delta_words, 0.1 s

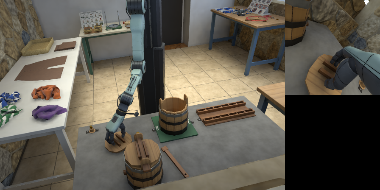R -228 901 866, -1 100 0, -73 0 -68, 62, tips 19 16 149, 31 96 150, 8 97 150, -13 48 79. Base. Camera 935, -4 56 83, 100 8 0

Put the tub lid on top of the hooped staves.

R close 11t500508500i500495500m500495500r500500500
